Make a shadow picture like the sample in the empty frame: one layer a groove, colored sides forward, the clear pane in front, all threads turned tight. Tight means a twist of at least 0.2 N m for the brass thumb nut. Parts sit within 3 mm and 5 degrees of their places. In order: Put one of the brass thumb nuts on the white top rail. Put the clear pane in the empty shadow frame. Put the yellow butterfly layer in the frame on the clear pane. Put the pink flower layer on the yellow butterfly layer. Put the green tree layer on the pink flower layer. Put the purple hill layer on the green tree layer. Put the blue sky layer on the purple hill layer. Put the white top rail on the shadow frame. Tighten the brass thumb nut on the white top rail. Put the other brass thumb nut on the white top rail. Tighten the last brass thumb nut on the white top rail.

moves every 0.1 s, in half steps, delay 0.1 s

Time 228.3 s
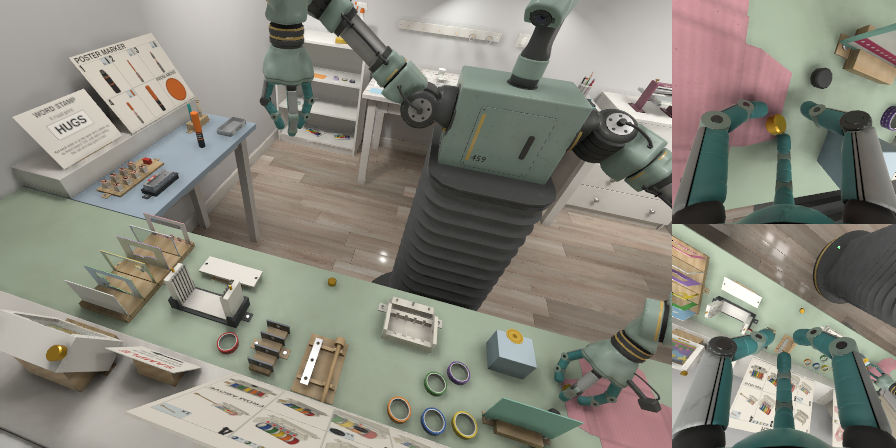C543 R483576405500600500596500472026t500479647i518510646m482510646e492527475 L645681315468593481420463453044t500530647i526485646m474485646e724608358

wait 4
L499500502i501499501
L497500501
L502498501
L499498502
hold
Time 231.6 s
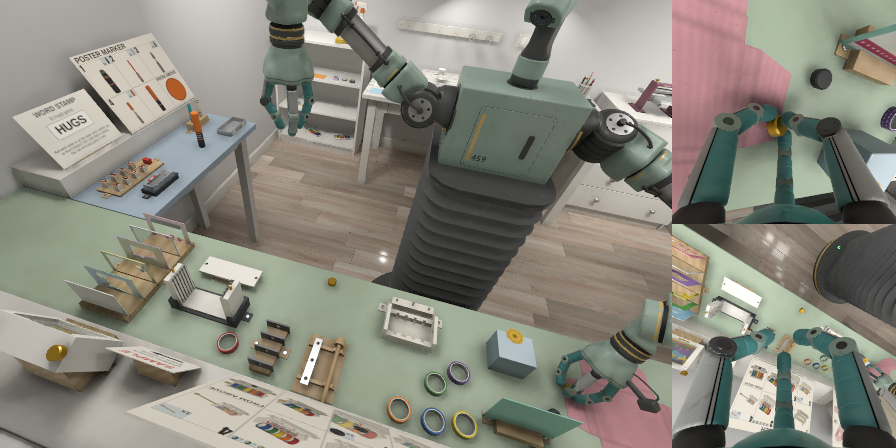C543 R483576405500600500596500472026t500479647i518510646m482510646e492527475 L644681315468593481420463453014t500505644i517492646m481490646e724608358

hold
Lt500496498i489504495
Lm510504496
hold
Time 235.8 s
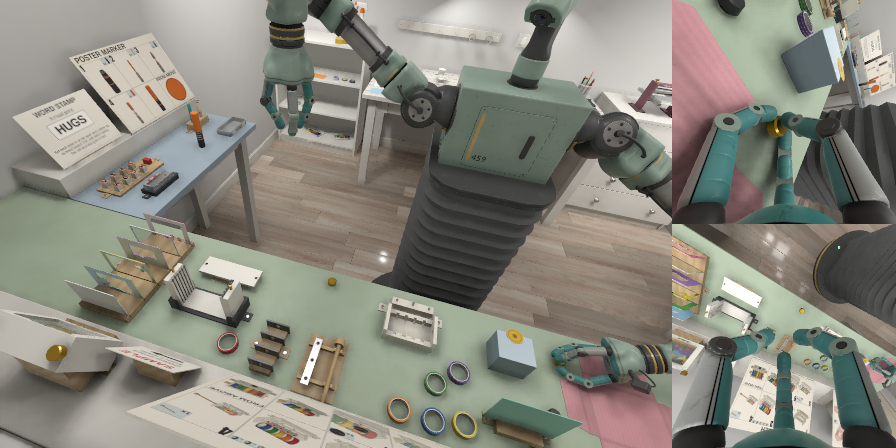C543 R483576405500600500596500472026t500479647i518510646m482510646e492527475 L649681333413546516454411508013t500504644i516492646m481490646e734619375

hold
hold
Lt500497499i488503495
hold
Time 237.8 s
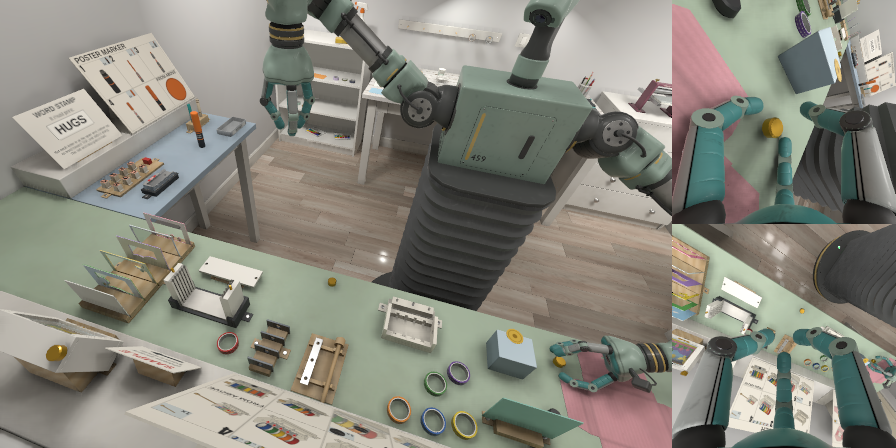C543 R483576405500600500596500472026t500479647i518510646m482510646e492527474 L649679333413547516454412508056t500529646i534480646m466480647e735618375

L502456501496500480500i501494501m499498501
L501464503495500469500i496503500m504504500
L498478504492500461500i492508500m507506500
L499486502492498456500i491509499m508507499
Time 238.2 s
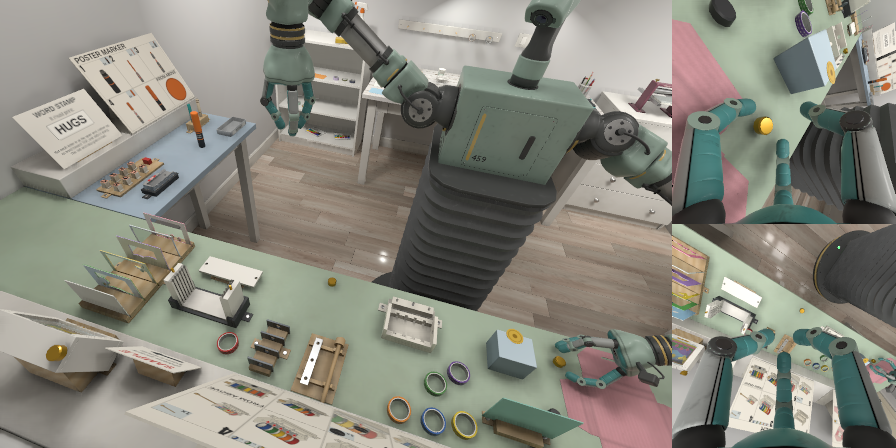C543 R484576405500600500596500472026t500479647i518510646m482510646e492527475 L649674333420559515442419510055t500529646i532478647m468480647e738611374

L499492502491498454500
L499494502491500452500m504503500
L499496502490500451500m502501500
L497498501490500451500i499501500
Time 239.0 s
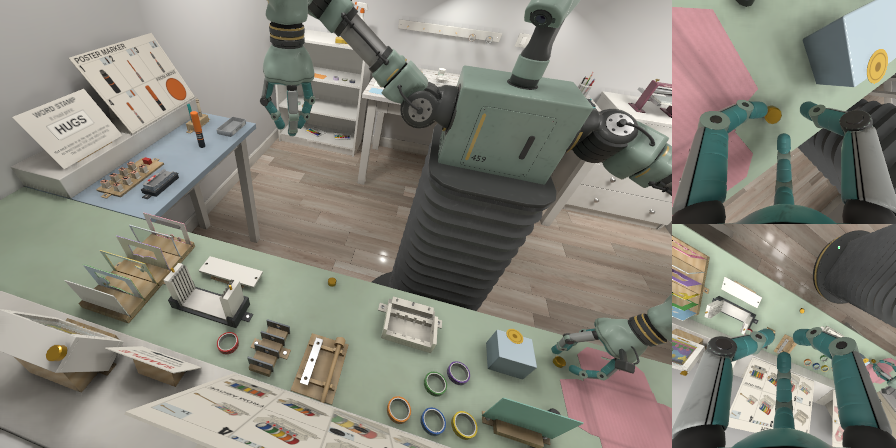C543 R483576405500600500596500472026t500479647i518510646m482510646e492527475 L649674333461592507409461516044t500530646i526485646m474485647e732603363

L498498499490500451500
L497498501491498452500
L497500501491500454500
L499502502492500461500
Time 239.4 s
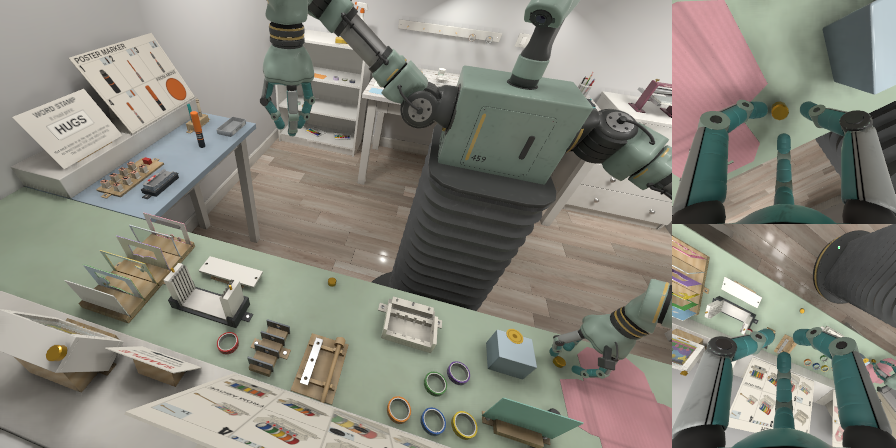C543 R483576405500600500596500472026t500479647i518510646m482510646e492527475 L650675333487599502402487517044t500530646i526485646m474485647e722602354

L499504502494500471500
L501506503
L501506503
L502504501499500497500
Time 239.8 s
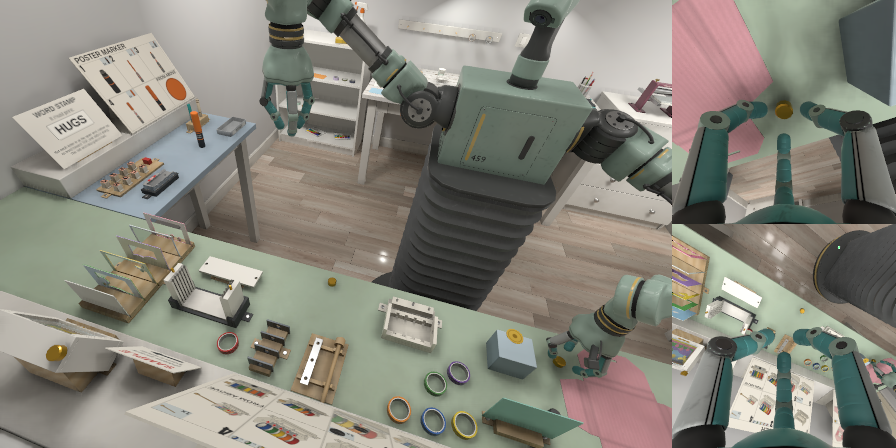C543 R483576405500600500596500472026t500479647i518510646m482510646e492527475 L650676333499600500401499517044t500530646i526485646m474485647e717602350

hold
L502500501
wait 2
L501510503t500496500i497502500m504503500
L502520501
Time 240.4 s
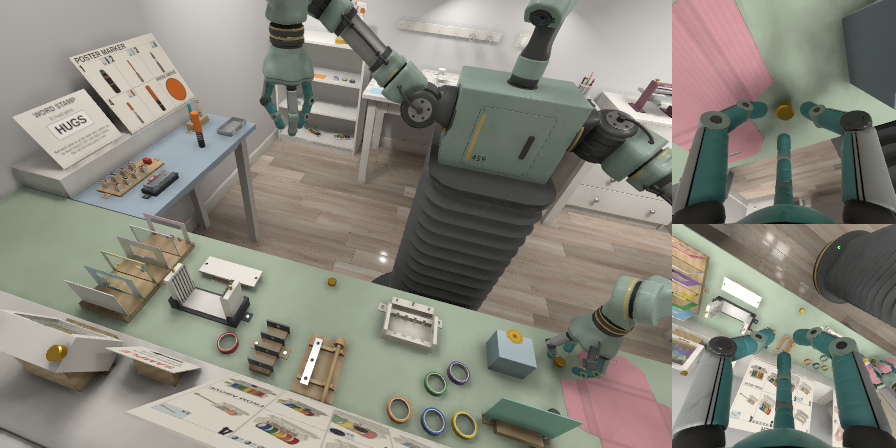C543 R483576405500600500596500472026t500479647i518510646m482510646e492527475 L650676333500600499401500517043t500529646i526485646m474485647e716602350

L500528500t500496500i497502500m504503500
L500528500t500496500i497502500m505502500
L500520500t500496500i497502500m505502500
Lt500496500i497502500m505502500
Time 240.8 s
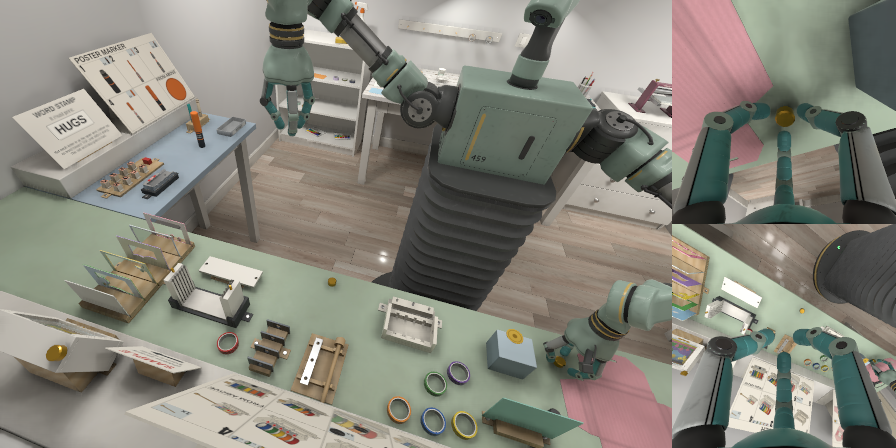C543 R483576405500600500596500472026t500479647i518510646m482510646e492527475 L650681333500600500401500517033t500524646i522487646m479488647e716605350

Lt500496500i497502500m505503500
Lt500496500i497502500m504503500
Lt500496500i497502500m505503499
Lt500501500i497502500m500500499
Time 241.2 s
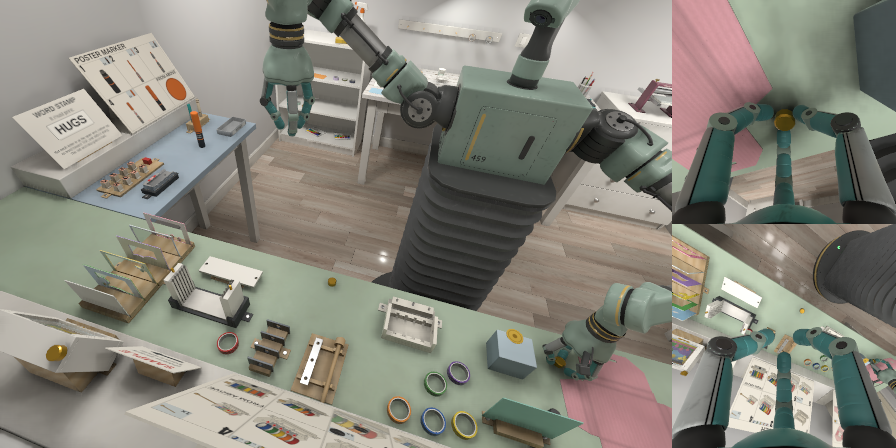C543 R483576405500600500596500472026t500479647i518510646m482510646e492527475 L650682332500600500401500517024t500520647i519489646m483490647e715605350

Lt500501500i497502501
L502496501i496502501
L501480503i496502500
L501462503t500497499i497502498m502502499
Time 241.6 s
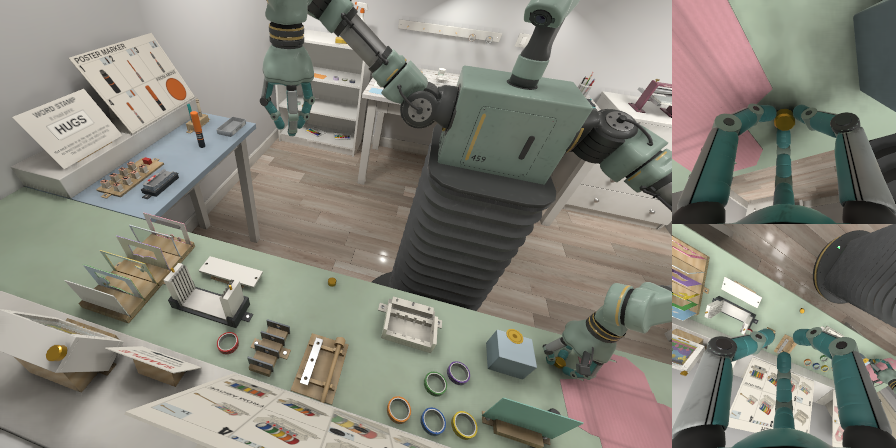C543 R483576405500600500596500472026t500479647i518510646m482510646e492527475 L650682332500600499401500517023t500521647i516491647m483490646e716605350

L501434503t500493498i493504496m508505497
L502412501t500490496i490506494m512507495
L498392495
L498386486t500491496
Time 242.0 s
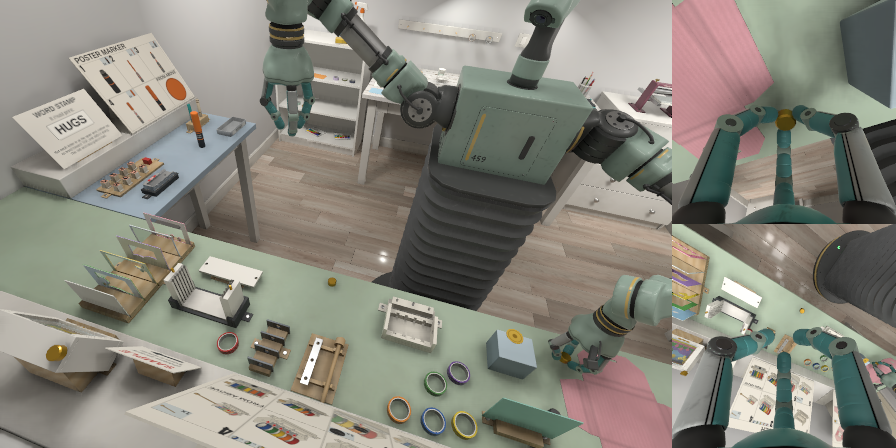C543 R483576405500600500596500472026t500479647i518510646m482510646e492527475 L649672332500600499401500517020t500520647i514492646m484491646e717598349

L493392472
L490404460m510507495
L490428460
L492450465
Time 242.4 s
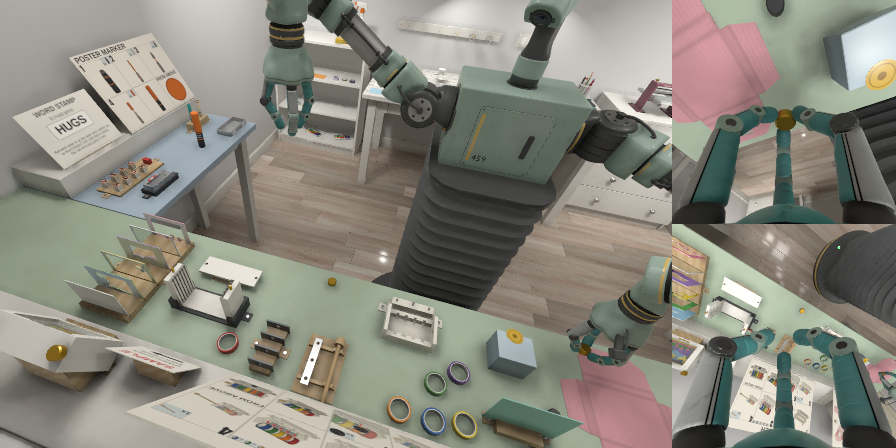C543 R483576405500600500596500472026t500479647i518510646m482510646e492527475 L648655328500600499401500517020t500519646i514492646m484490646e715589347

L496470480
L497482488
hold
hold
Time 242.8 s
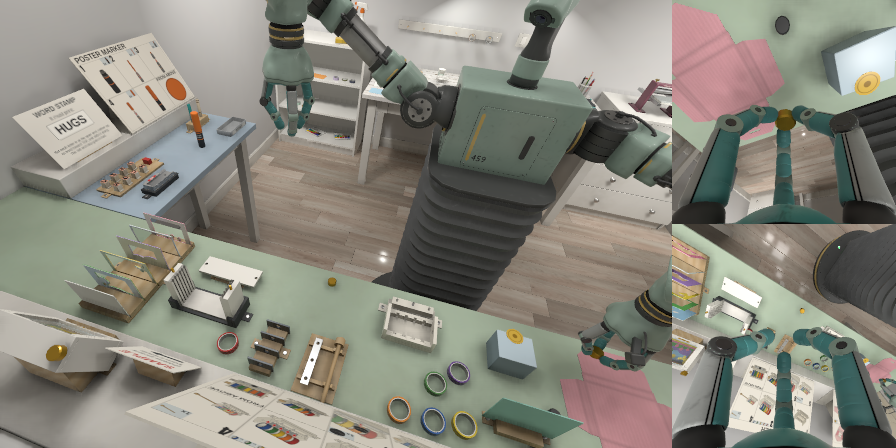C543 R483576405500600500596500472026t500479647i518510646m482510646e492527475 L647650324500600500401500517020t500519646i514492646m484491646e714587346

hold
hold
B500499500
B500494500
B500487500
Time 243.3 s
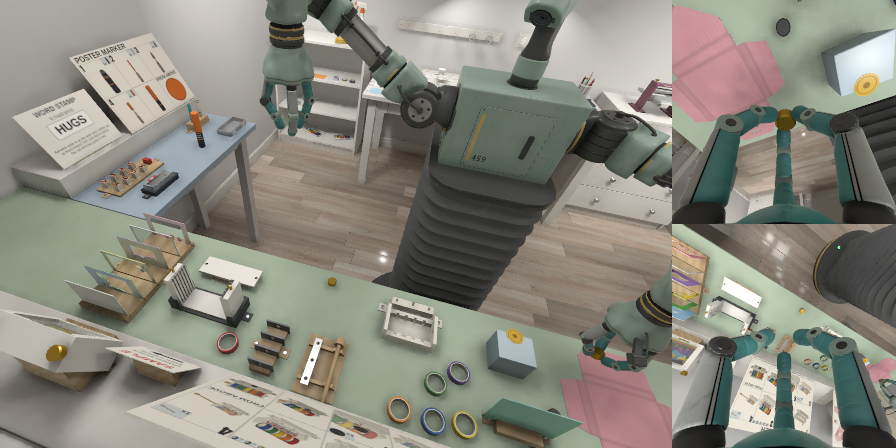C543 R483576405500600500596500472026t500479647i518510646m482510646e491527475 L647650323500600499401500517020t500519646i514492646m484491646e713587346

B499480500
B499473500
B499467499
B499461499
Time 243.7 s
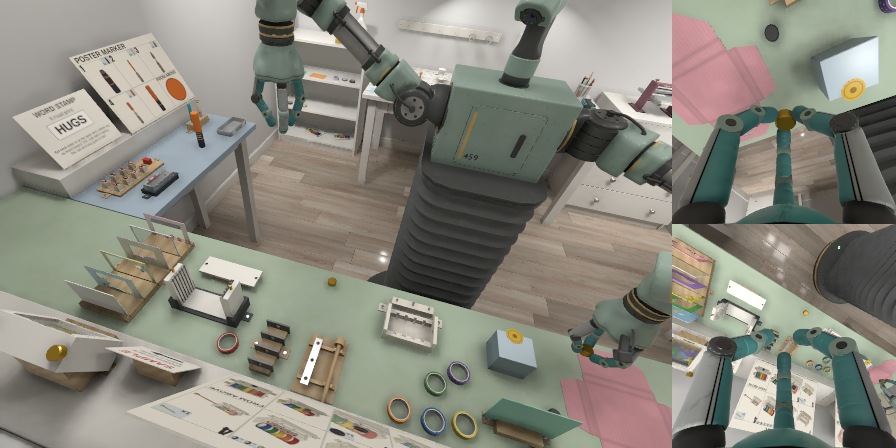C543 R475576408500600500596500472026t500479647i518510646m482510646e481527479 L639650326500600500401500517020t500519646i514492646m484491646e703587349

B498455500
B498450500
B498445499
Li492506496m511507494 B498441499
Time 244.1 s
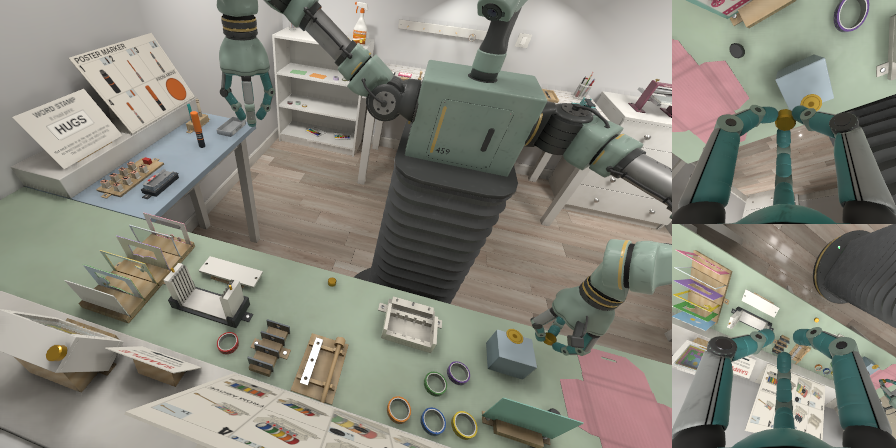C543 R457576414500600500596500471026t500479647i518510646m482510646e462527485 L620650332500600500402500517020t500519646i514492646m484491646e684587356

B498438499
B498435499
B498433499
B497431500
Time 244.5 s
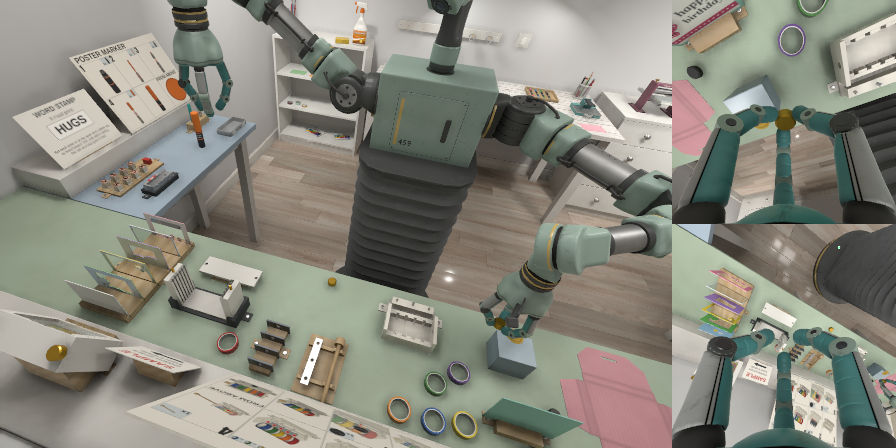C543 R431576423500600500596500471026t500479647i518510646m482510646e437527494 L594650341500600499402500518020t500519646i515492646m485490646e658587364

B497431500
B498431499
B498431499
B498432499
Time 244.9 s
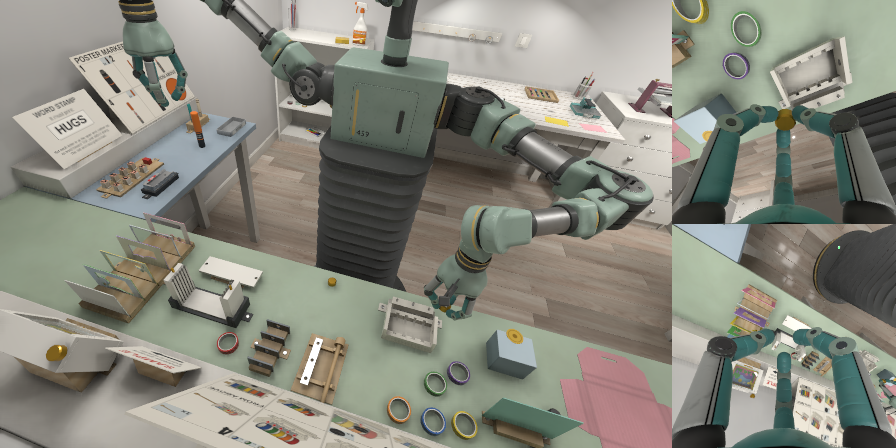C543 R403576433500600500596500471026t500479647i518510646m482510646e409527504 L566650350500600499402500518020t500519646i515492646m485490646e630587373

B497435500
B498438499
B498441499
B498445499
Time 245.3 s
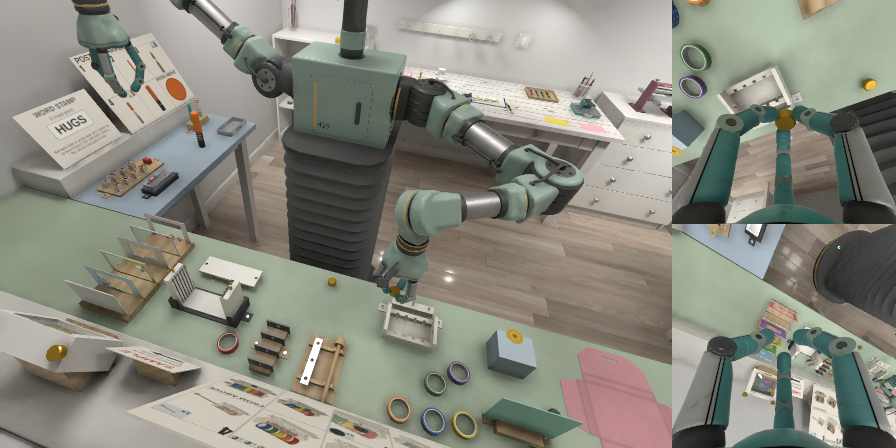C543 R377576442500600500596500471026t500479647i518510646m482510646e384527513 L540650359500600499402500518020t500519646i515492646m485490646e605587381

B498450500
Lt500491496i491505496m510508494 B498456500
B499461500
B499467499
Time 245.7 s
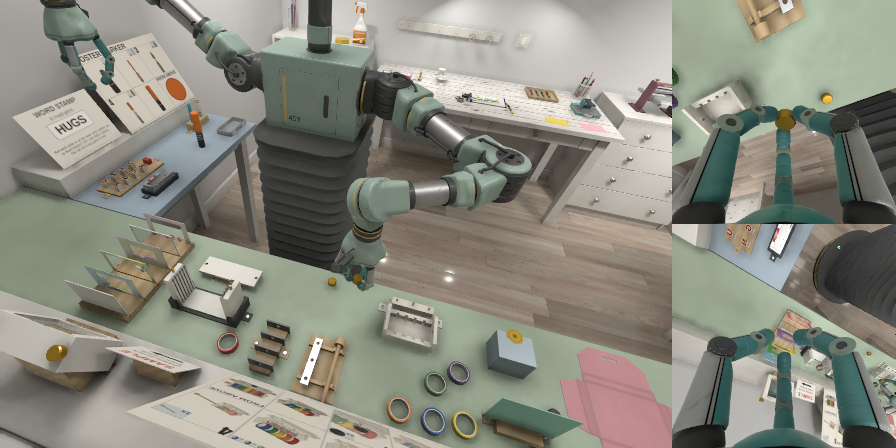C543 R358576449501600500596499471026t500479647i518510646m482510646e366527519 L521650366500600499402500518020t500519646i515492646m485491646e587587388

B499473499
B499480500
B500487500
hold
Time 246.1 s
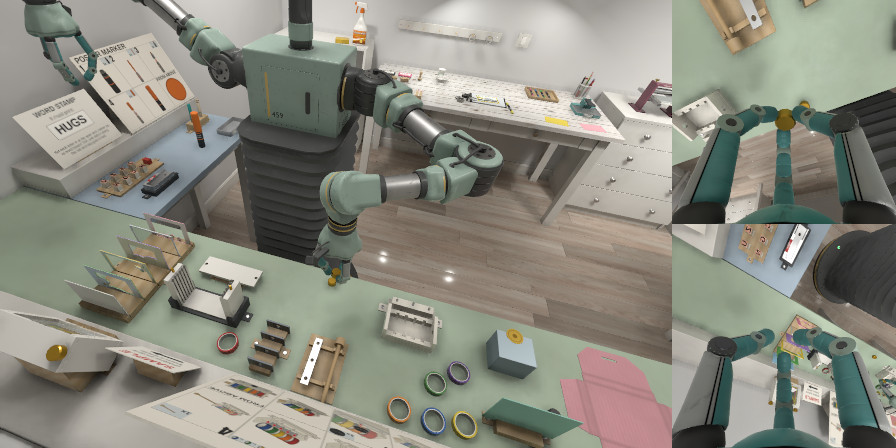C543 R348576452500600500596499471026t500479647i518510646m482510646e358526522 L511650369500600499402500518020t500519646i515492646m485491646e578587391

hold
hold
hold
hold
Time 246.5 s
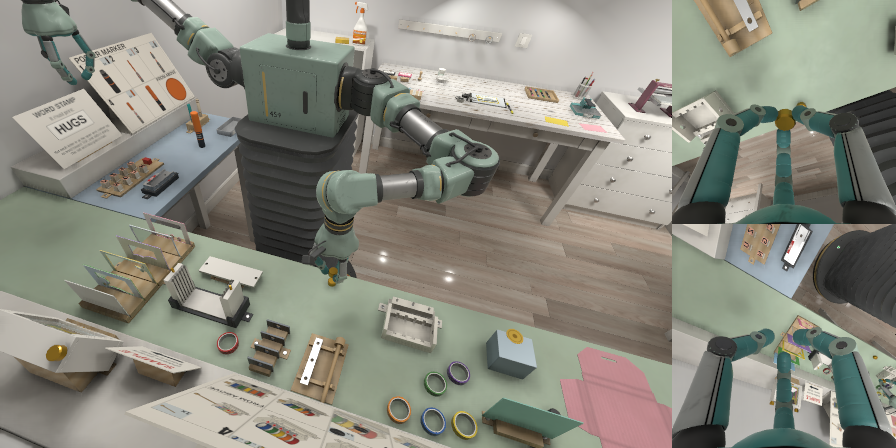C543 R348576452500600500596500471026t500479647i518510646m482510646e358527522 L511650369500600500402500518020t500519646i515492646m485491646e578587391

hold
hold
R502500505
R502502510499498497500
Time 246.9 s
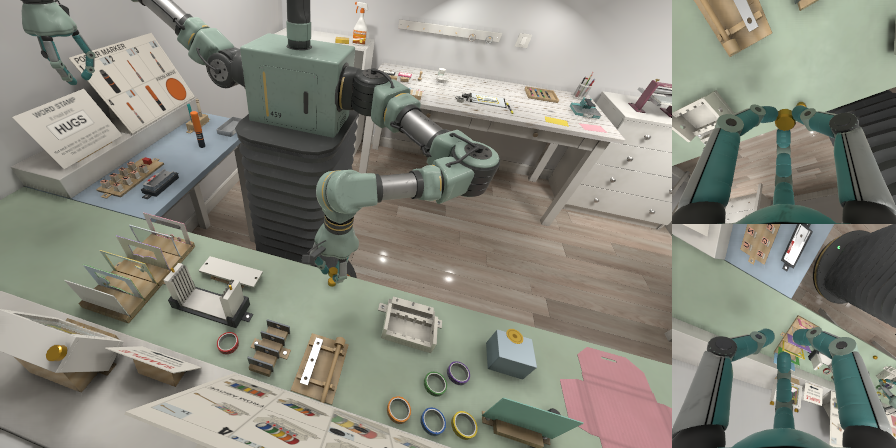C543 R347576453500600500596500471026t500479647i518510646m482510646e357527522 L510650369500600499402500518020t500519646i515492646m485491646e578587391

R501508518500496496500
R497516525499496493500 L504498502
R494526532499494488500
R493534539498490486500
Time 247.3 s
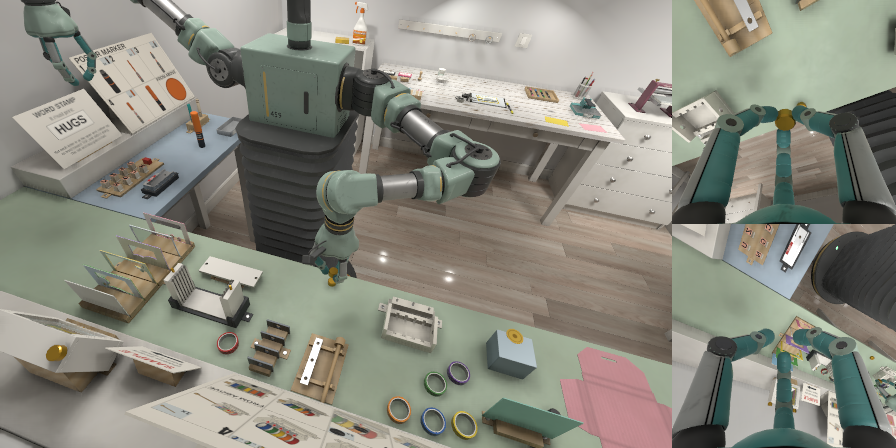C543 R347578455503600500596497472026t500479647i518510646m482510646e356530525 L511650369500600499402500518020t500519646i515492646m485491646e578587391

R496542542497486483500
R502550543496484480500e473566534
R507560541496480476500e470576532
R514568535495474473500e466586526
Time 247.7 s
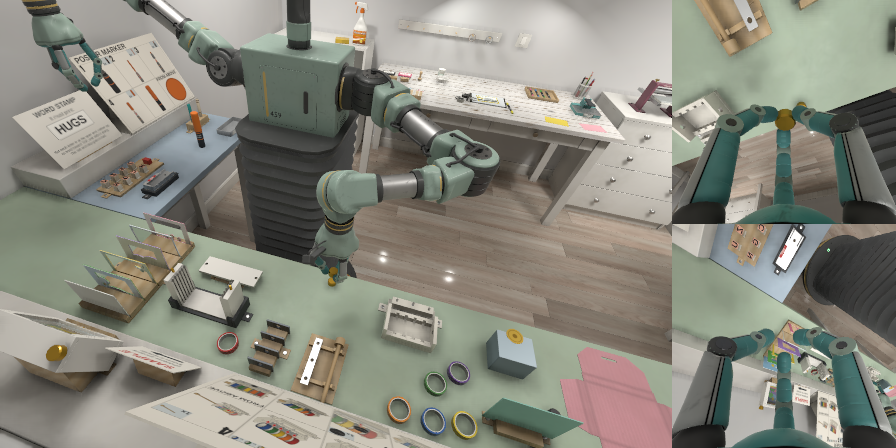C543 R347585461513599498597487479026t500479647i518510646m482510646e352540532 L511650369500600499402500518020t500519646i515492646m485491646e578587391

R522574528494468471500e467592520
R531578519492462470500e465600510
R541582508489458471500e464604497
R544584492488454473500e462610482
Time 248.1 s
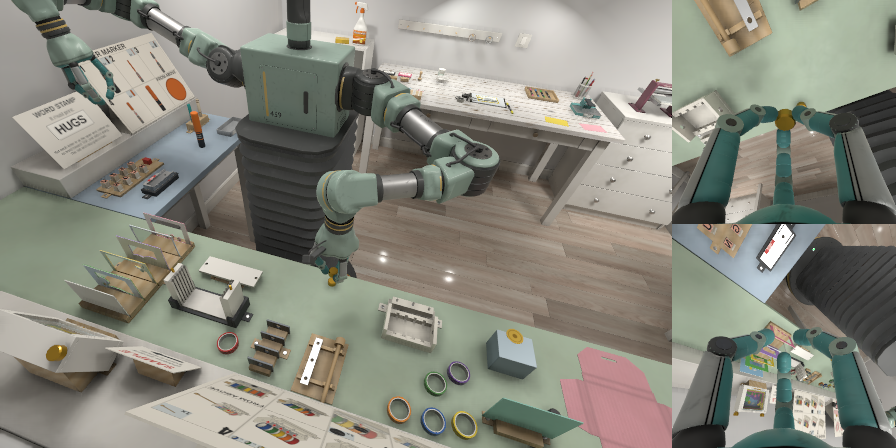C543 R350598465529596498596471497026t500479647i518510646m482510646e347555535 L511650369500600499402500518020t500519646i515492646m485491646e578587391

R546590473487454476500e461612464
R544598452484454482500e460614444
R544602430484454488500e463610423
R545600413483454494500e467602405
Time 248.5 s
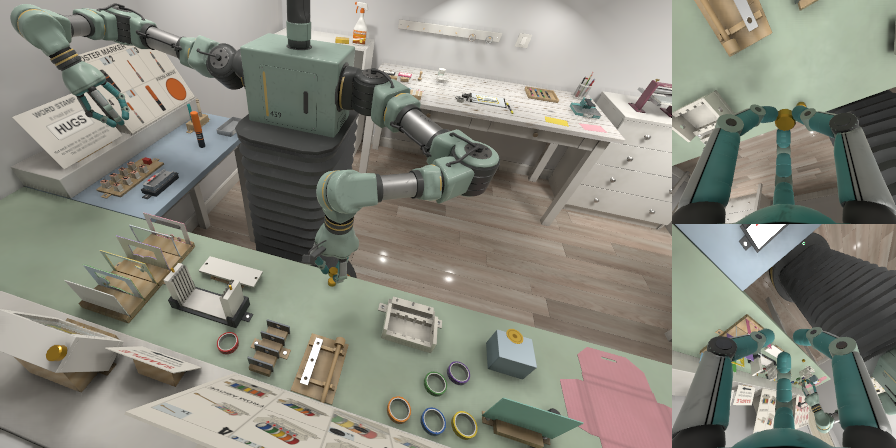C543 R357613461542591500588459524026t500479647i518510646m482510646e341573528 L511650369500600499402500518020t500519646i515492646m485491646e578587391

R551592400484454501500e472588390 Le499500497
R558582394484454506500e478574382
R564568391482452509500e485552370
R566556392483448514500e492534371
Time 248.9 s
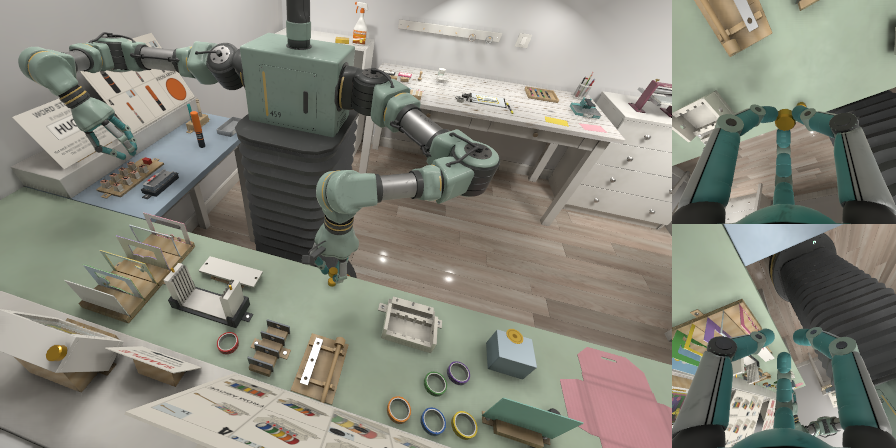C543 R365628445542591503579462549026t500479647i518510646m482510646e337586511 L510650369500600499402500518020t500519646i515492646m485491646e578587391

R566544396483448518500e499518369 Lt500490495i492505496m509509494
R563534401483448523500e506502368
R560524409485450524500e510488379
R555516415484452526500e515478386
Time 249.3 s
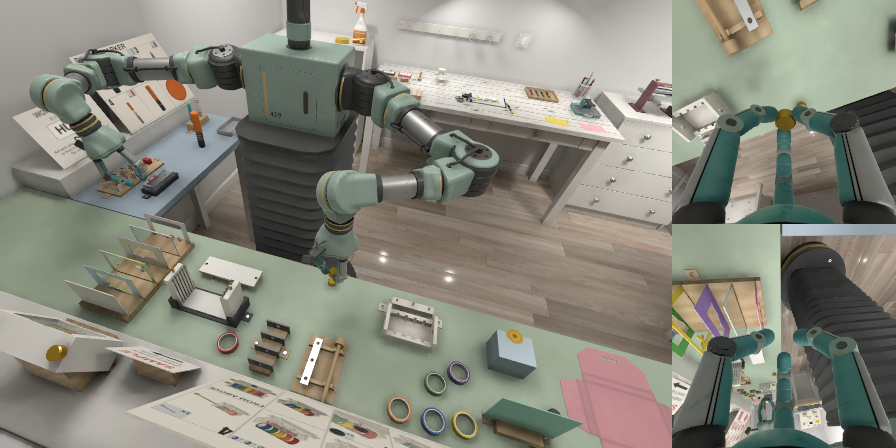C543 R375636428532595505564474573026t500479647i518510646m482510646e338587490 L511650369500600499402500518020t500519646i514492646m485491646e578587391

R548510425486456526500e520464390
R542504433487460527500e520460404
R533500443488464525500e524460414 Le496506498
R525494450489466524500e523462427 Le496506498
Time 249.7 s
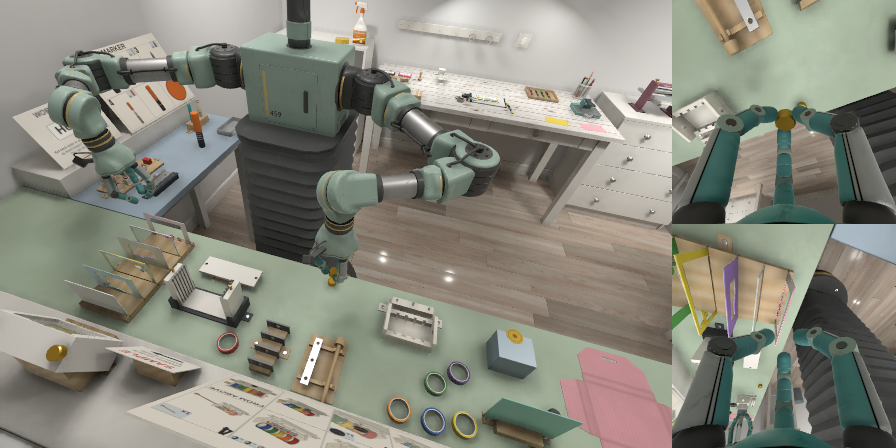C543 R382638415517598504546488588026t500479647i518510646m482510646e341581474 L511650369500600499402500518020t500519646i514491646m484491646e578587391

R519492458492470523500e521464439
R515494467493476521500e523464447 Lm510507494
R512494475494482517500e518472460 Le498496499
R508494484495488511500e513482473
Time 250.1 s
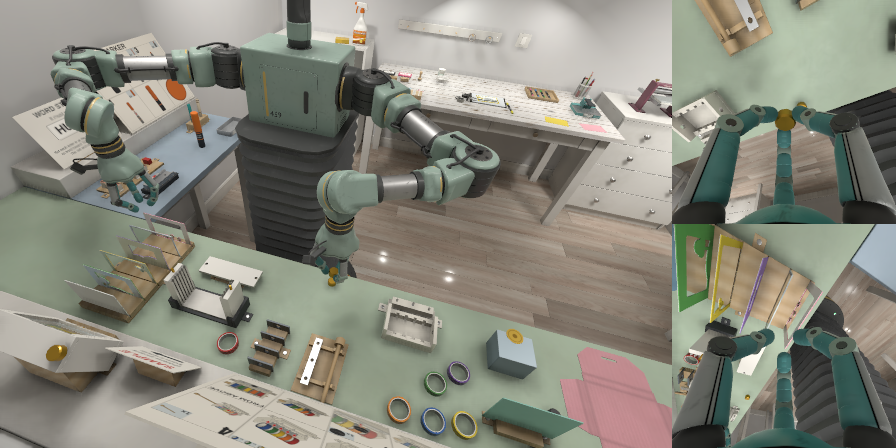C543 R385638408504600502532497595026t500479647i518510646m482510646e344576466 L511650369500600499402500518020t500519646i514491646m485491645e578588391

R504494491497492507500e508488482
hold
hold
R502498501500500500500
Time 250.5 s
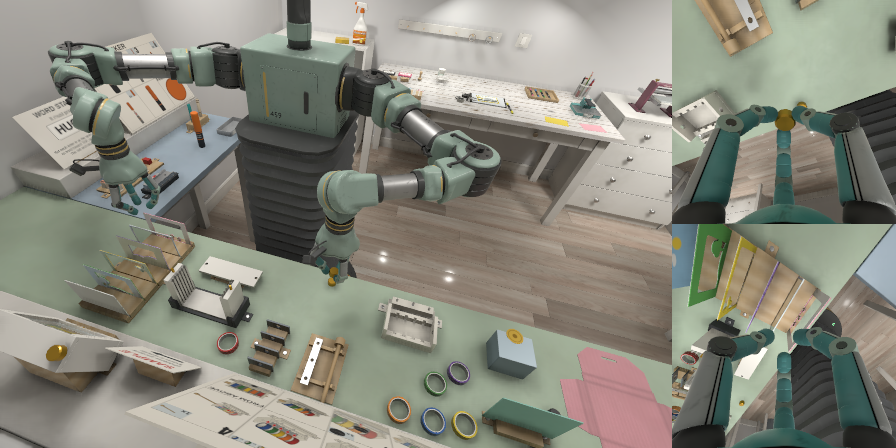C543 R385637406500600500528500596026t500479647i518510646m482510646e345574464 L511650369500600499402500518020t500519646i514491646m485491645e578587391

hold
hold
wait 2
R498496504
hold
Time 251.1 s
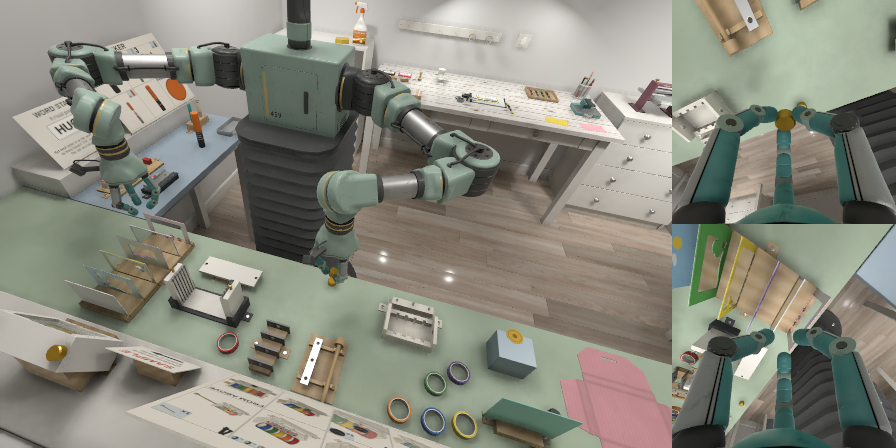C543 R385637406500600500528500596026t500479647i518510646m482510646e345574464 L511650369500600499402500518020t500519646i514491646m485491645e578587391

R498498504
R499498502
hold
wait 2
R501516503
